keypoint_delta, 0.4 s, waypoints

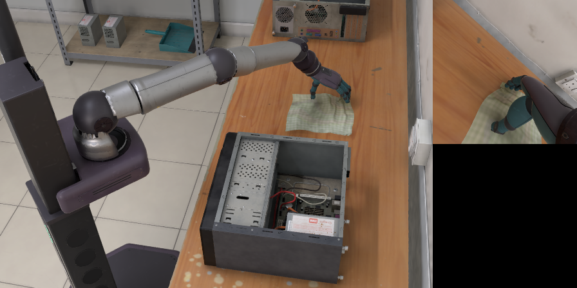R 297 1226 1490, 1 100 5, 100 -1 -8, 91, tips 15 -1 124, 21 102 124, 4 106 124, -12 110 120, -28 107 100. Camera 1252, -5 69 72, 100 7 0

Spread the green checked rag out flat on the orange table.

R500517501495501500506501499t500487497i500507498m500503500r500501500l500500500
